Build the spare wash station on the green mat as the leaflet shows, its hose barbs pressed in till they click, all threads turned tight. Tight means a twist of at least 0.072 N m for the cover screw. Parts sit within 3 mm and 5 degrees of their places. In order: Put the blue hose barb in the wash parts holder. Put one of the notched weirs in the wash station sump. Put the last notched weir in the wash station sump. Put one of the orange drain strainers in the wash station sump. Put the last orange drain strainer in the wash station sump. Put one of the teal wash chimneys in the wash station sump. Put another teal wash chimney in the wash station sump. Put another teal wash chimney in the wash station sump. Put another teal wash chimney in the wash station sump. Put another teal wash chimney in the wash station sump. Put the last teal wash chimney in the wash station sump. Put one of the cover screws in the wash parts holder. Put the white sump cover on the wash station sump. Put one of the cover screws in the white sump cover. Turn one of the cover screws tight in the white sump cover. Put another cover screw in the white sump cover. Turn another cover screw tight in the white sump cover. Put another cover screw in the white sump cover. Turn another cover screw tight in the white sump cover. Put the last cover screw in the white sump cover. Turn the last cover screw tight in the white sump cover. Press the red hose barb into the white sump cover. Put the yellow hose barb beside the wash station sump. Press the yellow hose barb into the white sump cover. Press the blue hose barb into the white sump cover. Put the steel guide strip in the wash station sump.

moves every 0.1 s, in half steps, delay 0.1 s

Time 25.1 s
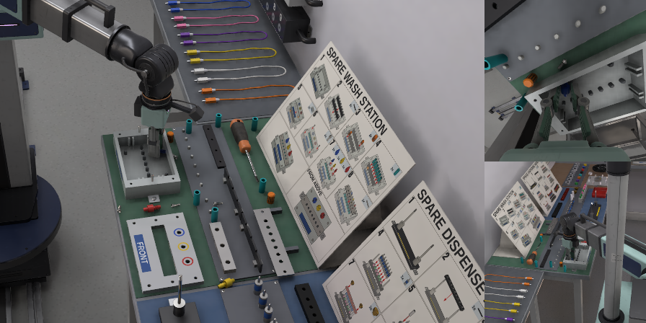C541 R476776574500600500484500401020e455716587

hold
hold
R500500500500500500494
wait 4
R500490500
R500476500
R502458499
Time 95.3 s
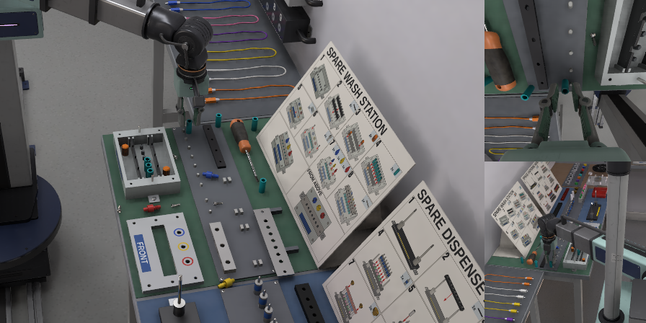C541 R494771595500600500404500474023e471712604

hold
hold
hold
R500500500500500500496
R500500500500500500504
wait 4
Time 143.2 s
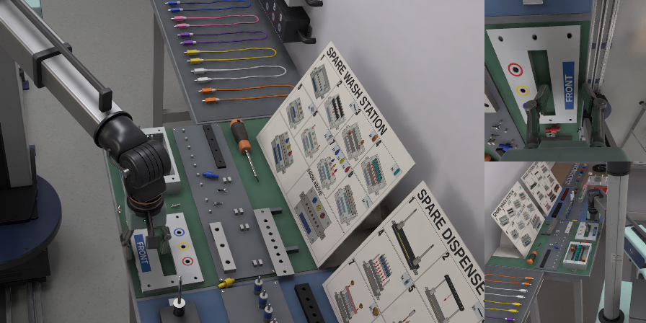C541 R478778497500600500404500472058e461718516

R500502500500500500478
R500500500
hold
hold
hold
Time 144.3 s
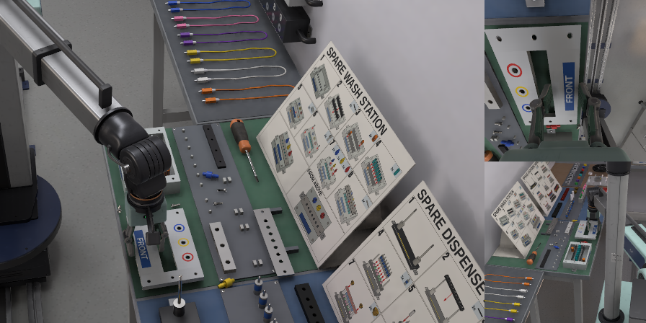C541 R478774497500600500404500472045e462716516

R489436547
R481450582
R472462612
R466468640
R463468655
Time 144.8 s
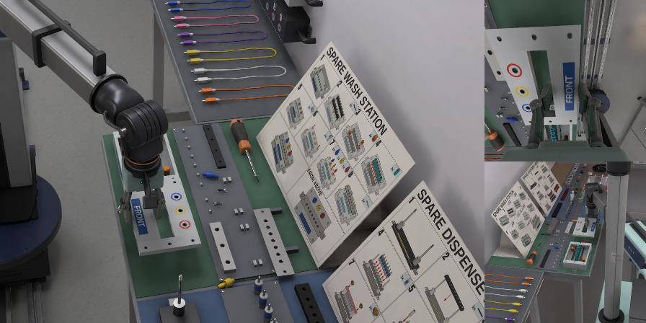C541 R475763511500600500404500472045e458705527

R462470664
R460470665
R461470659
R464474650
R469494627500502500500
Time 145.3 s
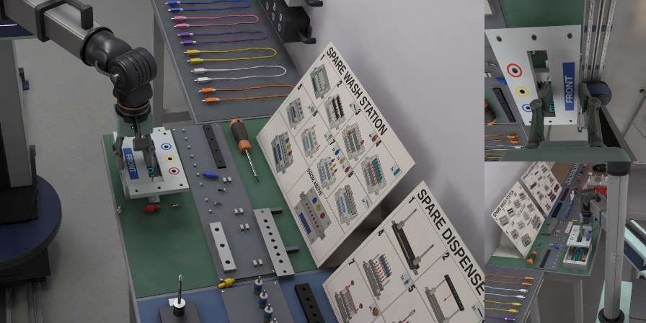C541 R467757543500600500404500472045e449700557

R474518602
R484540567
R492548537
R497538515
hold
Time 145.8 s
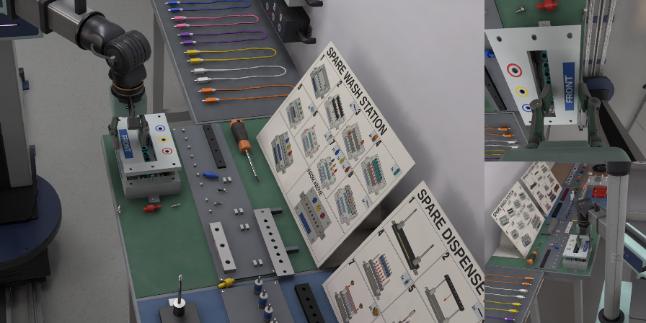C541 R463762560500600499404500473045e443703575

hold
hold
R500500500
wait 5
R500500500502500499500
R500504500
R500510500
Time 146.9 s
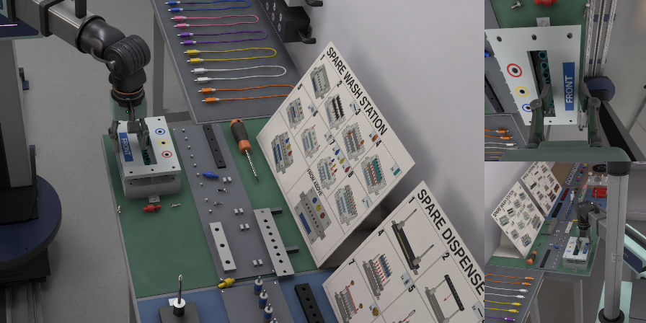C541 R463764560500600500404500473045e443705576

R500512500
R500512500
R500512500
R500512500
R500512500
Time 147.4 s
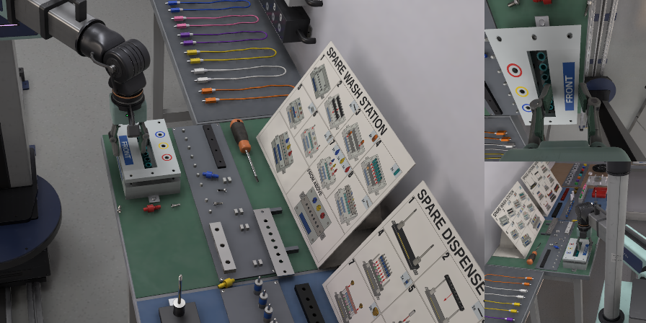C541 R463766560500600500404500473045e443707575

R500512500
R500510500
R500508500502500499500
hold
R500502500
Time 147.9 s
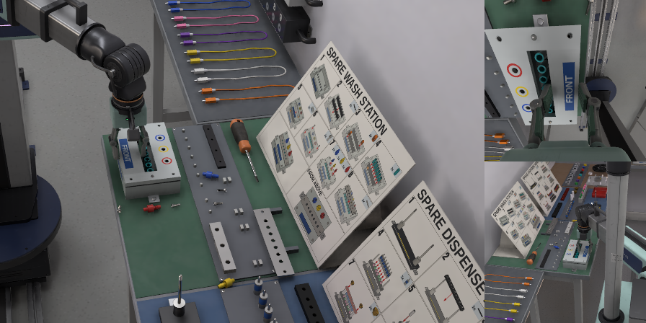C541 R463768560500600501404501473045e443709575

hold
hold
R500500500500500500510
R500500500500500500507
hold
hold
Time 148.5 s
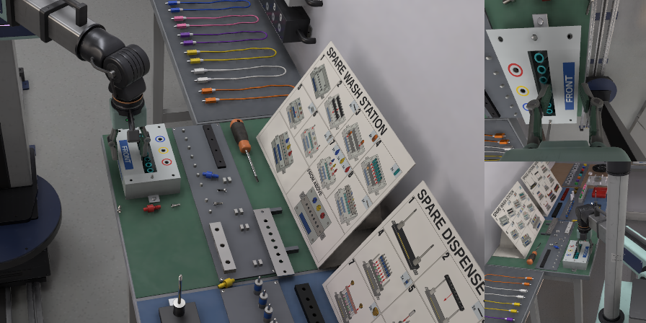C541 R463769560500600501404501473056e443710575

R500494500
R500484500
R500468500
R500450500500498500500
R500446497500490500500
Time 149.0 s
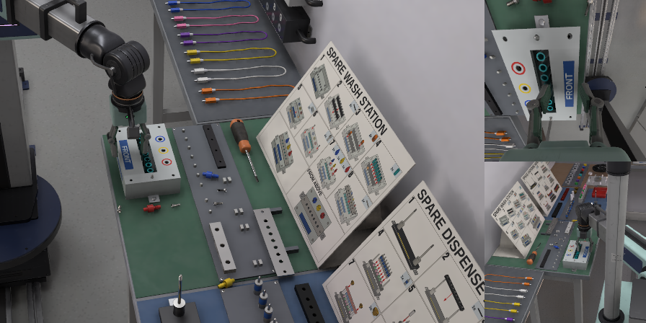C541 R463766560501600501404501473052e443708575

R498454491500478500500
R499472483500460500464
R499492473500438500500
R498506463500418500500
R498514456500402500500
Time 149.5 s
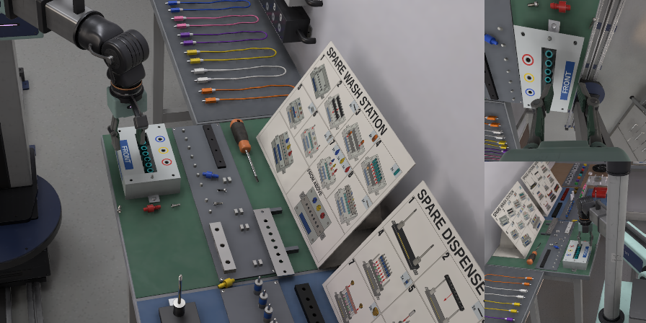C541 R463759558501600501413501451032e443701573

R497516451499392498500
R498516450499388498500
R498516450497386500500
R497516451497386500500
R497516451498386501500
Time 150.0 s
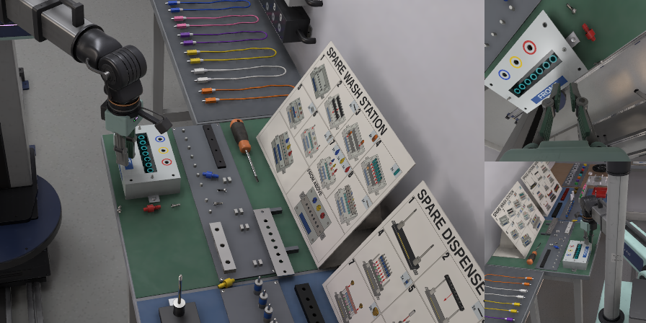C541 R462762548500600501470501405016e443704565

R497516451500386500500
R498516450500386500500
R498518450499386498500
R498518450499386498500
R497518451499386498500
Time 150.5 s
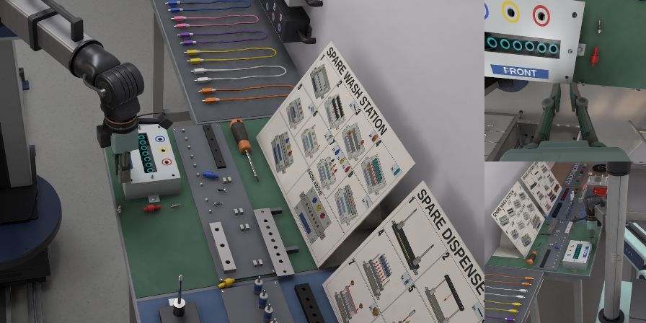C541 R462765538500600501547500412016e444706556

R497516451500386500500
R497516451500386500500
R498514453500392500500
R499514457499402498500
R498514466499422498500
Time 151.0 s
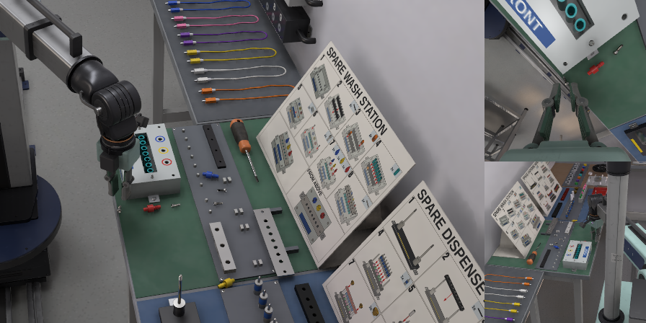C541 R461769528500600501596500470016e444710546

R498520478498448501500
R498518488498470501500
R501514494
hold
hold
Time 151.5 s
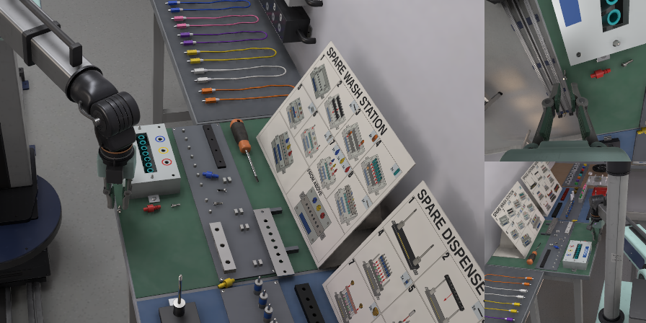C541 R461772524500600500600500501016e444712542

hold
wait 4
R498520501
R498538501
R497546500
R499538498
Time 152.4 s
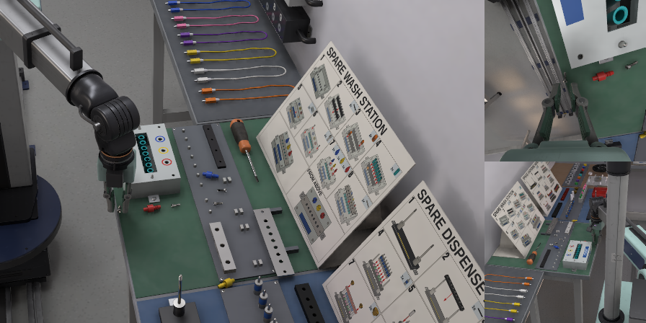C541 R461775524500600500600500501016e444715542

R500522500
R500512500
hold
R500502500500500500484
hold
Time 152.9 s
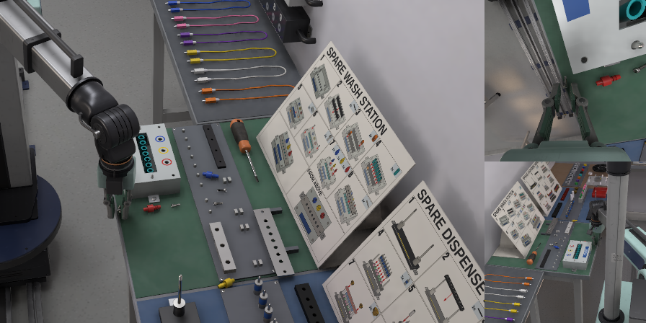C541 R461779524500600500600500501016e444719542

hold
hold
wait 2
R498490501
R498476501
R500452500
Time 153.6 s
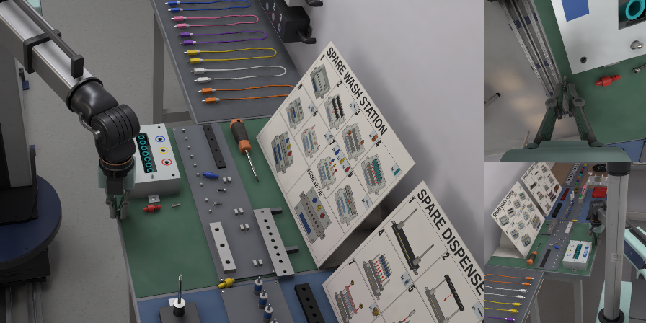C541 R461779524500600500600500501008e444719542

R503432503497500500500
R504426515490500500500
R508432532479500499500
R514452556466500499500
R520468576453500499500
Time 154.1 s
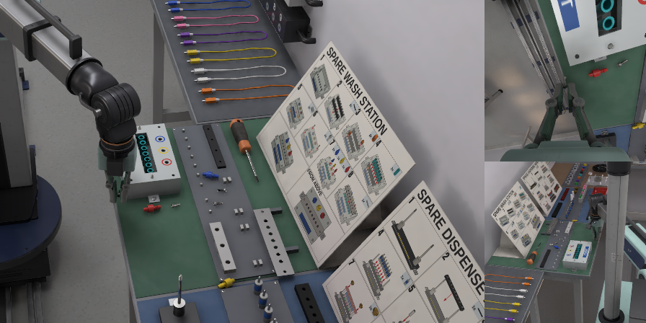C541 R462767526500600496600500501008e444709547

R525478595439500500500
R528480608430500499500
R530480617425500499500
R531478621422498499500
R532478620422498499500
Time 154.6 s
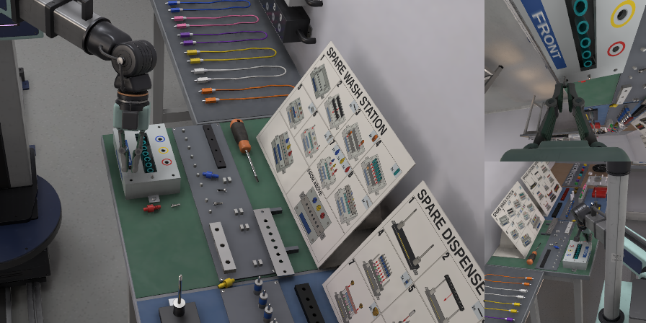C541 R466762545500590456600501500008e446709583

R532478623422498499500
R534476622422498499500
R531476621423500500500
R530476614428500499500
R528482606433500500500
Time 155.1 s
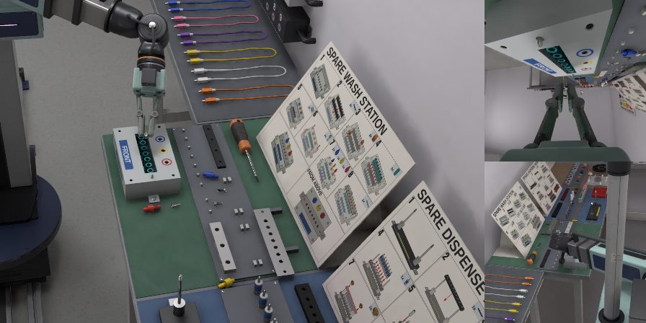C541 R472758569501554416600500501008e448721624

R524502591442498498500
R520526573453500499500
R513546548469500499500
R508552527
R502542512
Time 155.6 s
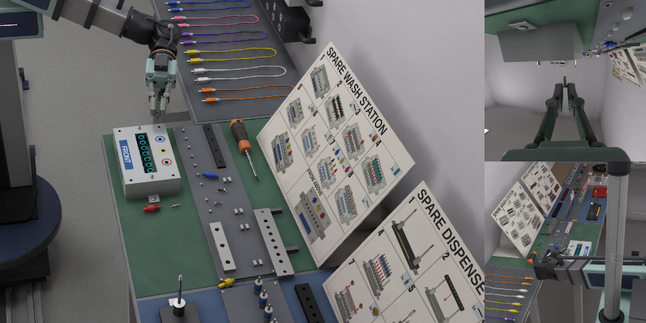C541 R477759587501518402600500501008e453740645

R500524503
R500510500500500500500
R500502500
hold
hold
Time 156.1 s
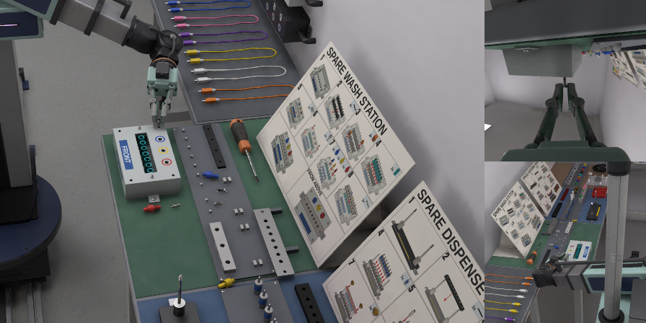C541 R477764589501516401600500501008e454745646

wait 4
R502502499
R503504500
R503508500
R500510500
R500512500
R500512500
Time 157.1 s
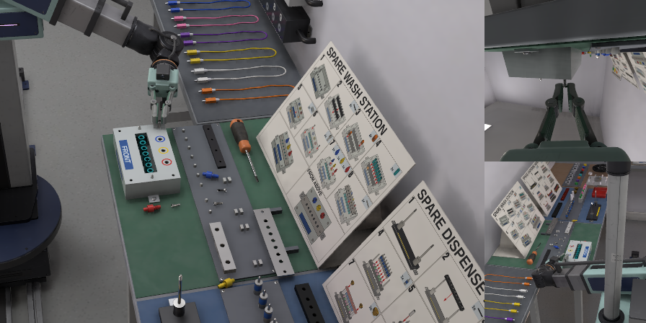C541 R477765589501516401600500501008e454746646

R500514500
hold
hold
R500502500
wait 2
R500500500500500500510
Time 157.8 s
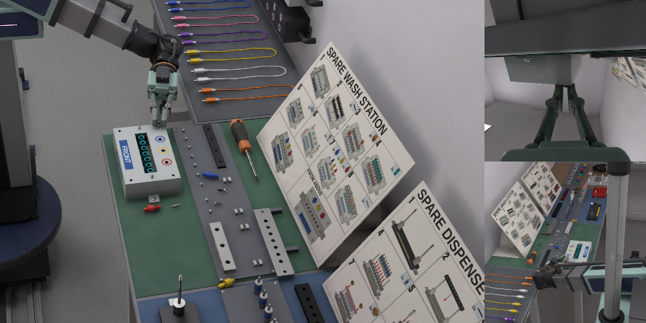C541 R477767589501516401600500501008e454748646

R500500500500500500506
hold
hold
R500494500
R500484500
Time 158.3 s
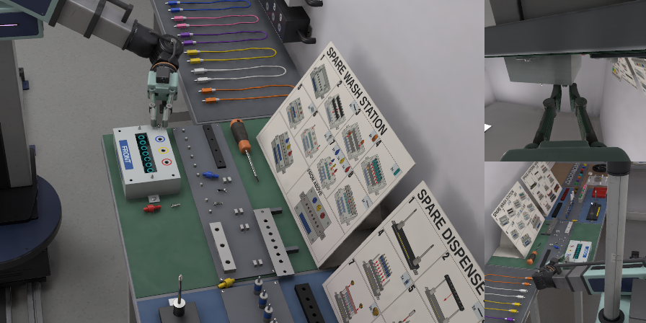C541 R477767589501516401600500501014e454748646

R500468500501500502500
R500454500504500502500
R499454498512498506500
R500466497526496513500
R499484496544492523500
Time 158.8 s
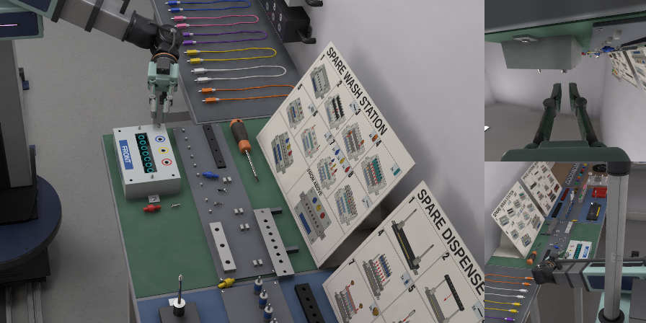C541 R477760588501519402600502501014e454742646

R501498494566486534500
R499508493585478542500
R499510493597470545500
R501510494603462543500
R500510497606456536500
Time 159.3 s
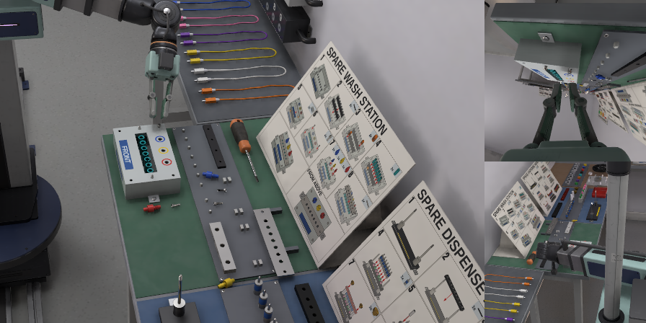C541 R477761587500565424595523520014e453721636

R502508499605450529500
R503506500603446520500
R503502500592450513500
R503500500572460507500
R502500499549472504500
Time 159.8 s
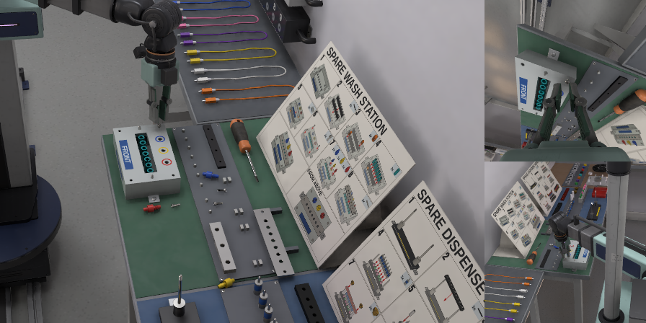C541 R477762586500599484578510562014e454705608

hold
R500500500513494500500
hold
hold
hold
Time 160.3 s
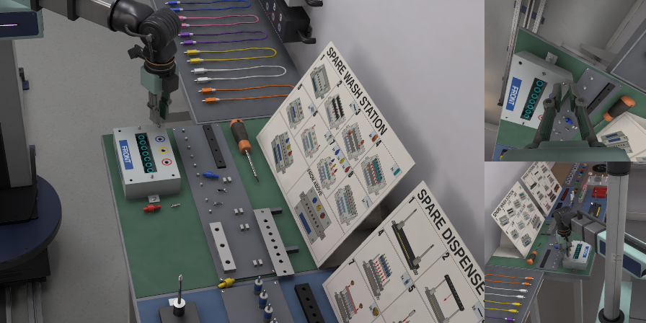C541 R477762586500600500571500570014e455704597

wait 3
R500516500498500501500
R500528500
R500534500
R500528500
hold
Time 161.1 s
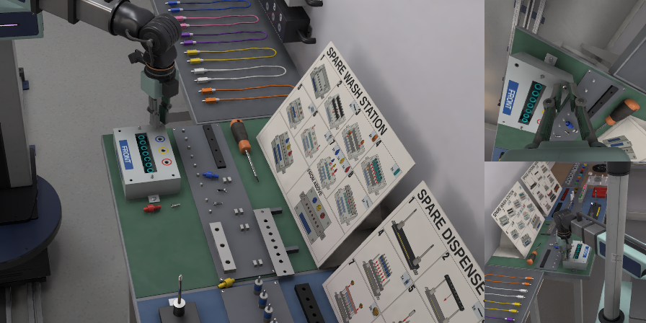C541 R477766586500600500571500570014e455707597

hold
hold
R500500500500500500486
hold
hold
hold
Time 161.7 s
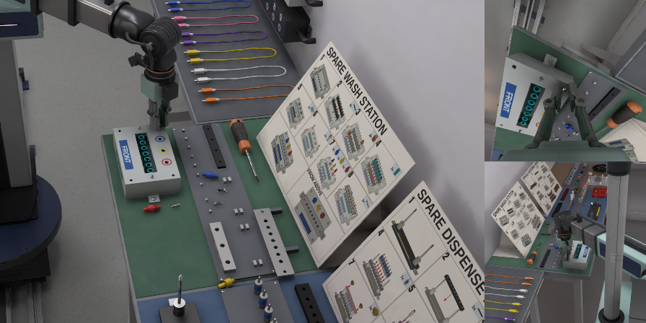C541 R477767586500600500571500570009e455708597

hold
hold
hold
hold
R500500500500548500500
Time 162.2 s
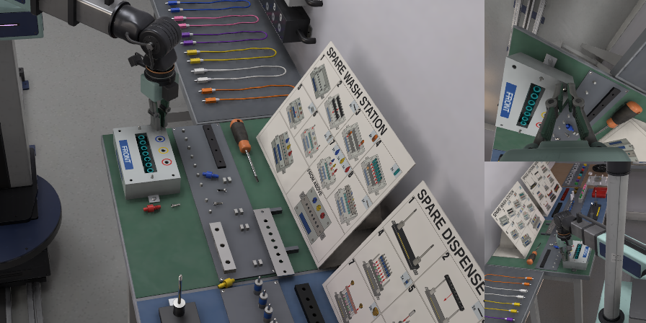C541 R477767586500600500571500570008e455708597

R500500500500598500500
R500500500500636500500
R500500500500650500500
R499500498500654500500
R499500498500656500500
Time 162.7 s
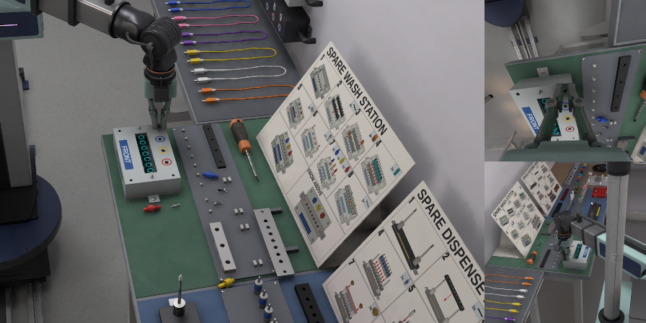C541 R477767586500600500600500506008e455708597

R499500498500658500500
R499500498500658500500
R499500498500658500500
R499500498500658500500
R497500500500656500500
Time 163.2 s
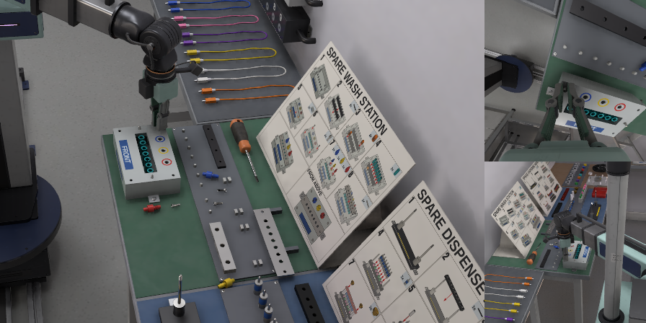C541 R477768586500600500551500414008e455708597

R497500500498656501500
R497500500498656501500
R497500500498658501500
R497500500500658500500
R497500500500658500500
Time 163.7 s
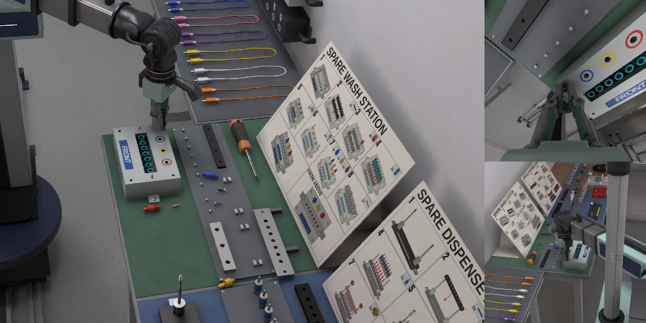C541 R477768586500600500447500415008e455709597

R498500501500656500500
R498500501500656500500
R498500501500656500500
R498500501500658500500
R498500501500658500500
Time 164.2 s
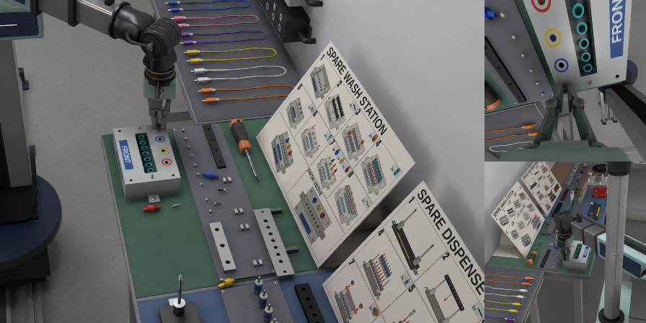C541 R477768586500600500400500507008e455709597

R498500501500658500500
R498500501500656500500
R500500500500656500500
R500500500500656500500
R500500500500650500510
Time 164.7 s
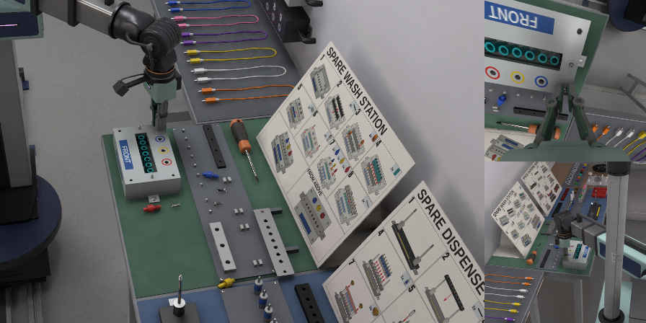C541 R477768586500600500460500592008e455709597

R500500500500608500506
R500500500500562500500
hold
hold
hold
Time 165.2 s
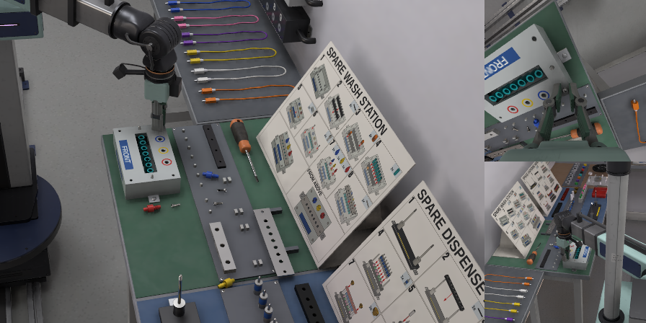C541 R477768586500600500518500598014e455709597

hold
hold
R500500500500454500500
R500500500500408500500
R500500500500372500500
R500500500500358500500
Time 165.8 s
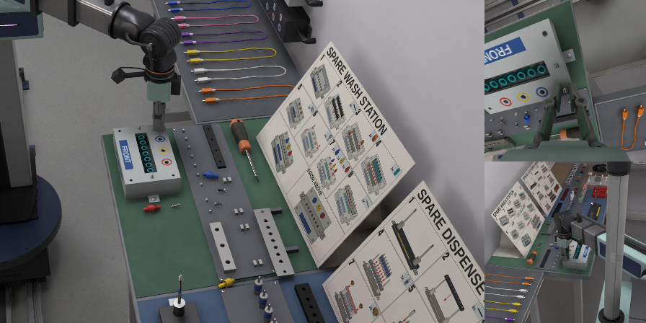C541 R477768586500600500490500600014e455709597

R500500500500354500500
R500500500500352500500
R500500500500352500500
R500500500500352500500
R500500500500352500500
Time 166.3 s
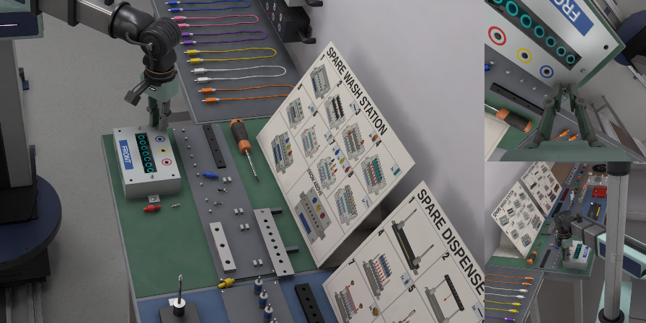C541 R477768586500600500410500544014e455709597

R500500500500352500500
R500500500500352500500
R500500500501352502500
R500500500501352502500
R500500500500352500500
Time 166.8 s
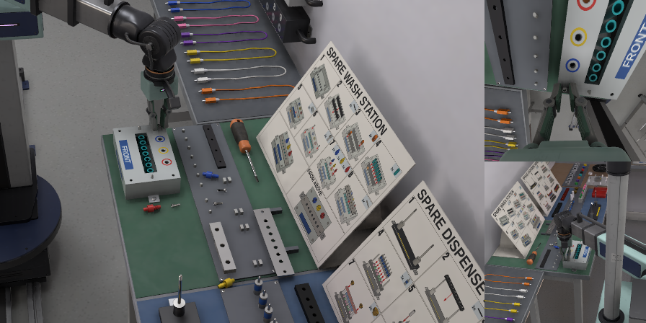C541 R477768586500600500416500446014e455709597

R500500500500354500500
R500500500500354500500
R500500500500352500500
R500500500500352500500
R500500500500352500500
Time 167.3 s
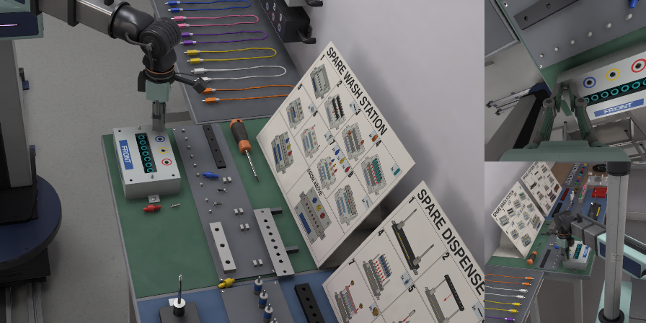C541 R477768586500600500502500400014e455709597

R500500500500352500500
R500500500500352500500
R500500500500352500500
R500500500500352500500
R500500500500352500500
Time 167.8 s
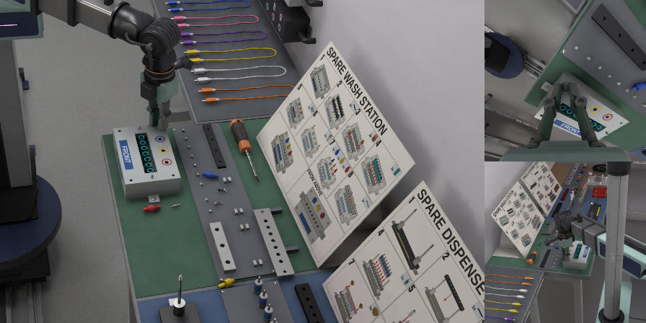C541 R477768586500600500587500450014e455709597

R500500500500352500500
R500500500500360500500
R500500500500398500500
R500500500500442500500
hold
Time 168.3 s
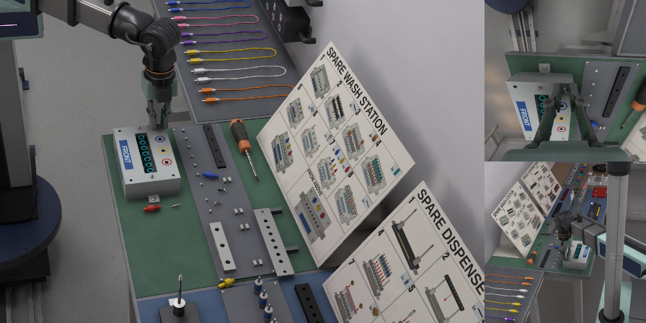C541 R477768586500600500592500538014e455709597

R500500500500494500486
hold
hold
hold
hold
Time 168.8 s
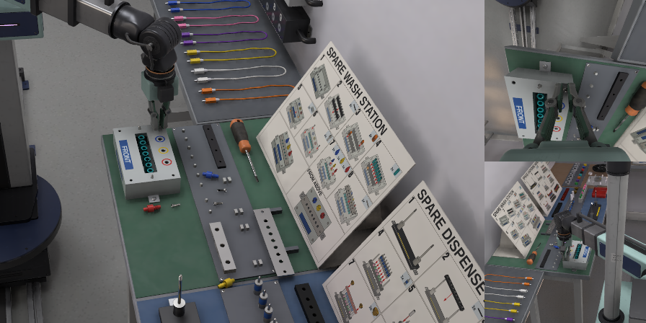C541 R477768586500600500590500543008e455709597

hold
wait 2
R500500500500546500500
R500500500500590500500
R500500500500628500500
R500500500500642500500
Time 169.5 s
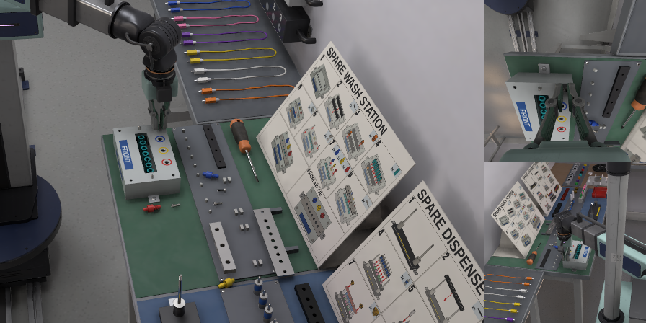C541 R477768586500600500597500525008e455709597

R499500498500646500500
R499500498500648500500
R499500498498648501500
R499500498498648501500
R499500498498648501500
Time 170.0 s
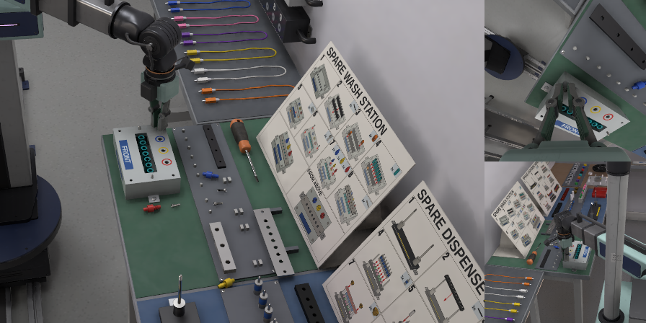C541 R477768586500600500573500432008e455709597

R497500500500648500500
R497500500500648500500
R497500500500648500500
R497500500500648500500
R498500501500648500500
